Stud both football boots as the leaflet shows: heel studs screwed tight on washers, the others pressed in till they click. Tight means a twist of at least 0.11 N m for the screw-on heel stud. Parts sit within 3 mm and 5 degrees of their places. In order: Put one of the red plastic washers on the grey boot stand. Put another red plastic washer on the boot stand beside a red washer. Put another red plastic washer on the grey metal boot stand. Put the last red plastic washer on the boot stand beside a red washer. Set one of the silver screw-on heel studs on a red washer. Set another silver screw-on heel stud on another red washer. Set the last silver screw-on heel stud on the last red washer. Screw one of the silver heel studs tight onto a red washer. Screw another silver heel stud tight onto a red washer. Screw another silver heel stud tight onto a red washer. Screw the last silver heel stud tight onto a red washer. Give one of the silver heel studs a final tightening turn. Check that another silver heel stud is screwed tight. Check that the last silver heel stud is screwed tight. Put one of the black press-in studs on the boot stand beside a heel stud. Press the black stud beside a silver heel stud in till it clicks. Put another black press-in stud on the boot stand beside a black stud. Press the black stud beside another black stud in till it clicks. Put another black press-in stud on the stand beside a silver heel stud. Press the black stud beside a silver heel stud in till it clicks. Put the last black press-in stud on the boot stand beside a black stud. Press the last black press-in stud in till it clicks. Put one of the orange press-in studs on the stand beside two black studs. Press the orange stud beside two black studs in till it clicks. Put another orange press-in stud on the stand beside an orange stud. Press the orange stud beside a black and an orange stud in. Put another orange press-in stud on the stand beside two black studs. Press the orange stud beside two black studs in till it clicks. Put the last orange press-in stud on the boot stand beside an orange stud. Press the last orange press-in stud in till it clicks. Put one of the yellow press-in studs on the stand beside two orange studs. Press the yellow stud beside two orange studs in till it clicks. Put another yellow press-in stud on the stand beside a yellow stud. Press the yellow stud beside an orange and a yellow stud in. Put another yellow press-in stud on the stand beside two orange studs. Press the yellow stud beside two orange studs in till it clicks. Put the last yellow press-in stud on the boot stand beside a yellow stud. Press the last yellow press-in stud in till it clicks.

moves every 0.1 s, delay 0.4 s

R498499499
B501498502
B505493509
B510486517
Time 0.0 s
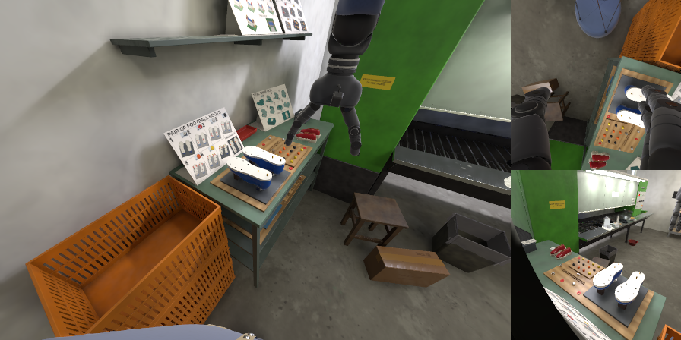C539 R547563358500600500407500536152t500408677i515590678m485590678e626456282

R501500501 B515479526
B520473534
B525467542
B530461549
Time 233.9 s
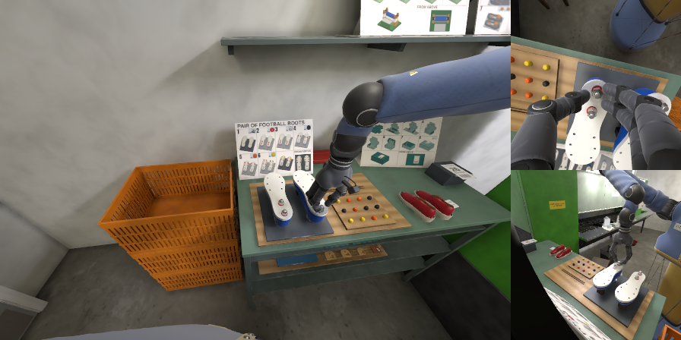C539 R560620349500600500407500463019t500479676i515520678m485520678e646492298

R498499500500451500500
R497498500501450500500e496492498
R497499499500450500500
R498499499500451500500e496493498
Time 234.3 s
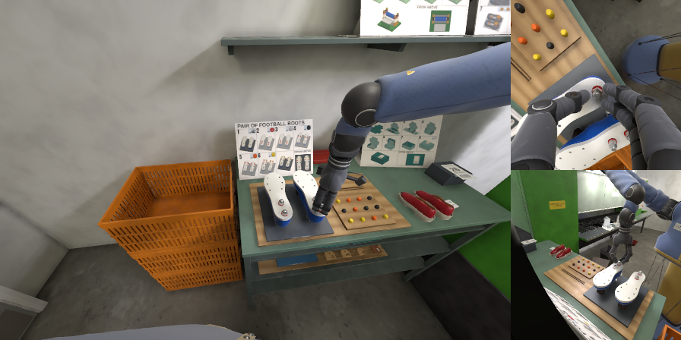C539 R559620349500600499456499410019t500479676i515520678m485520678e645489298

R498499499500451500500
R498498498500450500500
R498498498500450500500e497493498
R498499499500451500500
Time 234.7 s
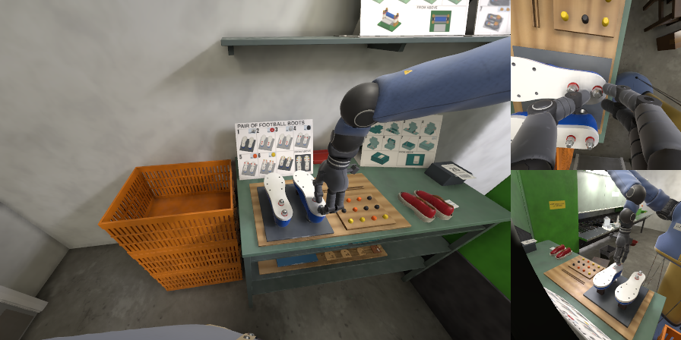C539 R559620349500600500528500404019t500479676i515520678m485520678e642485297

R497499499500451500500e496493498
R498499498500451500500
R499498498500451500500e497493497
R499499498500450500500
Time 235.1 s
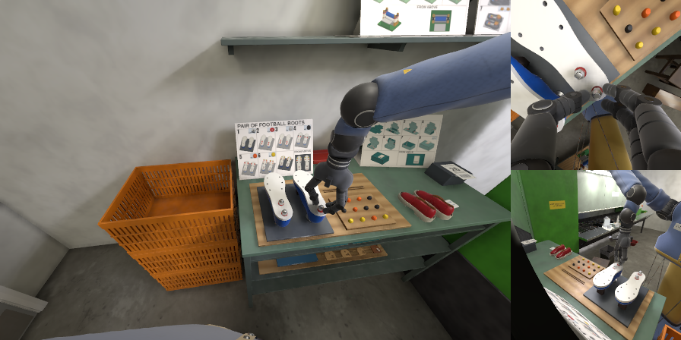C539 R559620349500600500585500448019t500479676i515520678m485520678e640482297

R499501498500451500500e496494499
R499503499500451500500
R499504499500450500500e496496500
R500505499500452500500t500502500i500497500m500498500e496496500
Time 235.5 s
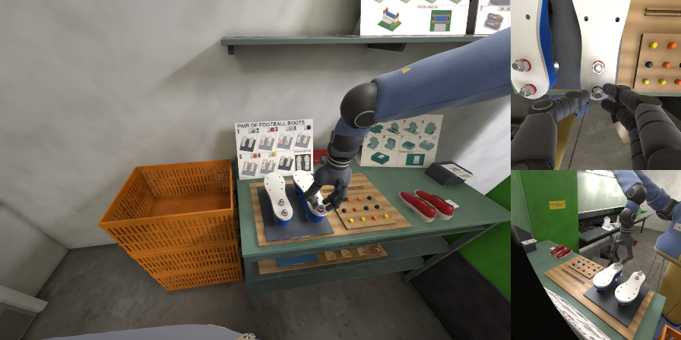C539 R559620348500600500598500518019t500479676i515520678m485520678e637478296

R499503499500467500500t500504500i500495500m500495500
Ri500495500
R499499499500504500500t500504500i500495500m500495500
R499499500500515500500t500504501i500495500m500499500
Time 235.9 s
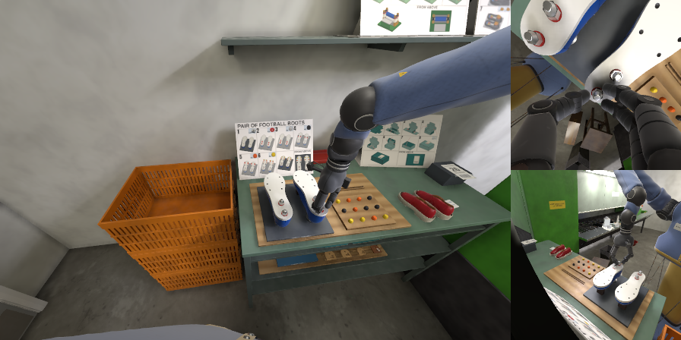C539 R559622348500600500560500580019t500479676i515520678m485520678e634476296

R498499500500528500500i500495500
R498499500500540500500t500499500i500498500m500501500e507508501
R498499500500547500500t500504498i500497499m500496499
R498499500500548500500t500509495i500493496m500492497e507509502
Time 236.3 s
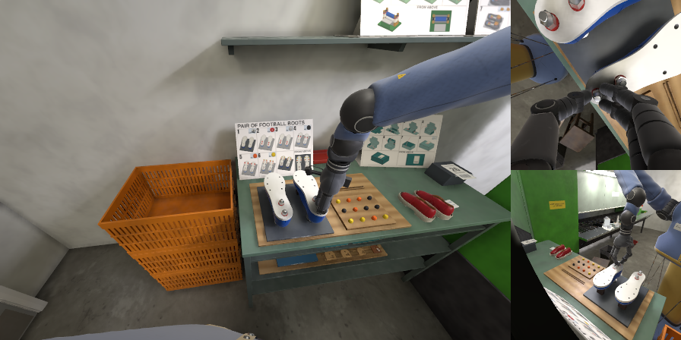C539 R559623348500600500549500587010t500483676i515515678m485516678e634475296

R499499500500549500500t500513494i500491495m500489496
R499499500500549499500i500491496m500491497
R499499500500548499500t500512495e506510503
R499499500501548500500
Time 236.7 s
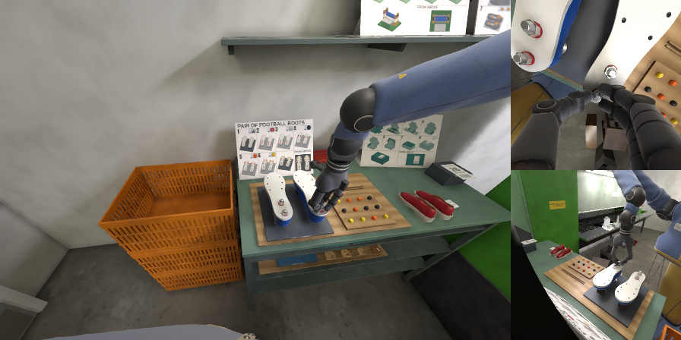C539 R559623348500600500589500545008t500483677i515513679m485515678e636478297

R499499500501548500500e507509500
R500499500500548500500
R499499500500548500500e505509502
R499499499500549500500
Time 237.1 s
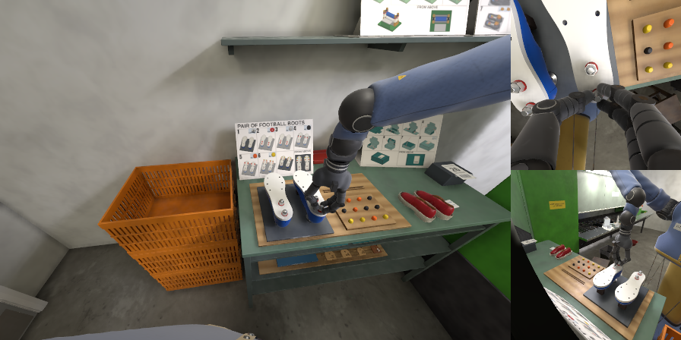C539 R559623348500600500597500475005t500485676i515511677m485513677e638482298

R499499499500549500500
R500499499500548500500e506509501
R499499499500548500500
R499499499500548500500
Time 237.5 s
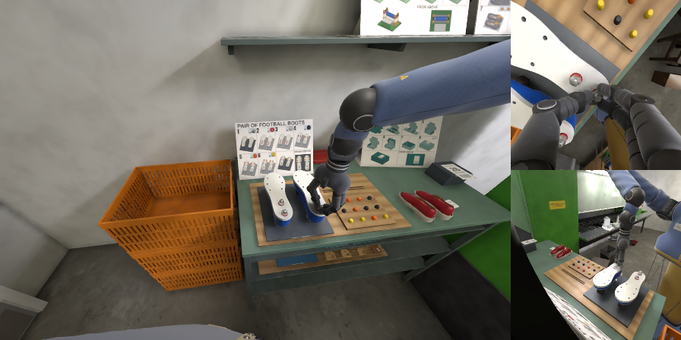C539 R559623349500600500556500417005t500485676i515511677m485513677e641485298

R499499499500548500500e506509500
R499499499500548500500
R499499499500548500500
R499499499499549500500e505509501
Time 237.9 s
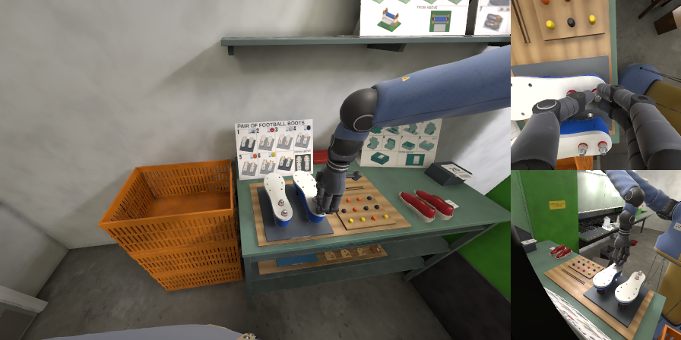C539 R559623349500600500488500401004t500485676i515510677m485513677e643489299

R499499499499549500500
R498499499500548499500
R498499499500548499500e505508501
R498499499500548500500
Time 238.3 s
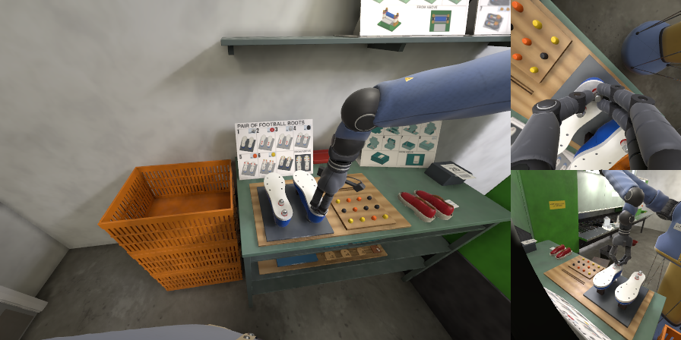C539 R560623349500600500426500433004t500485676i515510677m485513677e646492299

R498499499500548500500i500494498m500492497e506508499
R498499499500549500500
R498499499500549499500e505508501
R498499500500548500500
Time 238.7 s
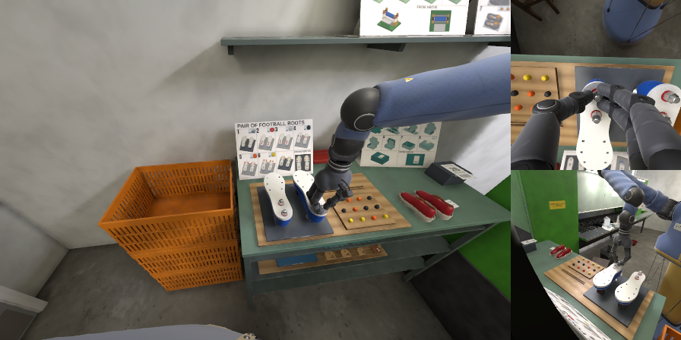C539 R560623348500600500400500499004t500485676i515510677m485513677e647495299

R498499500500548500500e505508500
R498499500500546500500
R498499500500531499500
hold
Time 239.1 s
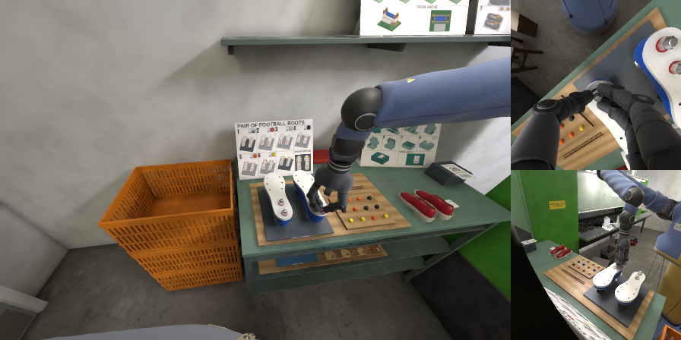C539 R560623348500600500424500565005t500485676i515511677m485513677e648498300

R499499500500502500500
hold
Rt500510496i500495498m500494497
R499498500t500504499i500498499m500498499
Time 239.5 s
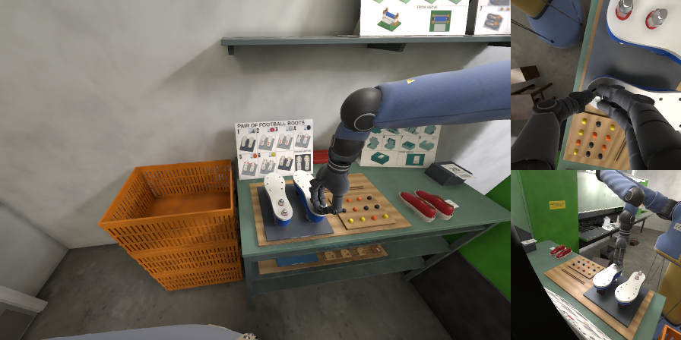C539 R559623348500600500468500595004t500485676i515510677m485512677e650501300

R499496500500496500500t500499500i500501500m500501500
R500493501500481500500t500498500i500502500m500502500e500494496
R500490501501463500500t500497500i500503500m500503500e499489494
R499491500501454500500t500496500i500504500m500504500e498490495
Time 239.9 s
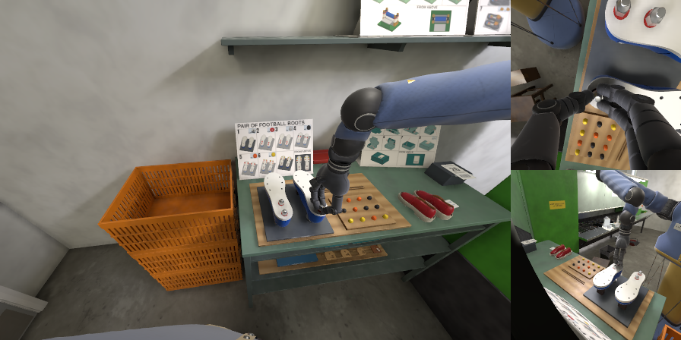C539 R559623348500600500469500595005t500484676i515510677m485513677e650501300

R499496499500453499500i500507500m500505500e498494498
R499498500500453499500e498495499
R499499501500452500500t500499500i500505500m500503501
R499499500500453500500t500499500m500502501e499495498
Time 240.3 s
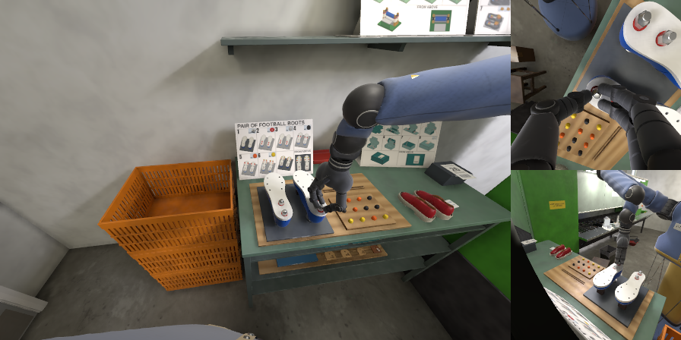C539 R560621348499600500437499577010t500482676i515513678m485515677e649498299

R499499500500453500500
R498498500500453500500e496494499
R498499500500452500500
R498499501500451500500e497494499
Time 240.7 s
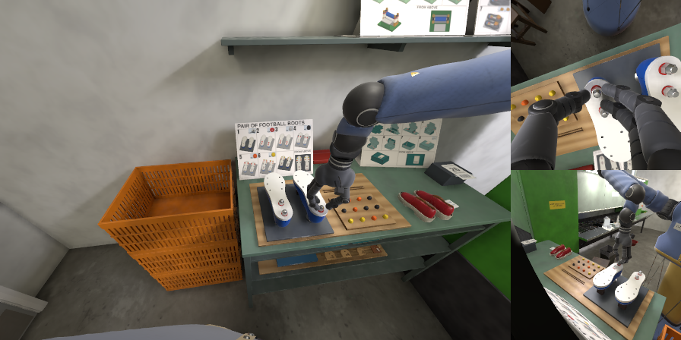C539 R560620348500600500402500518018t500479677i515520678m485519678e648495298

R499499501500451500500
R498498500501451500500e496493498
R497499500501451500500
R497499500500451499500
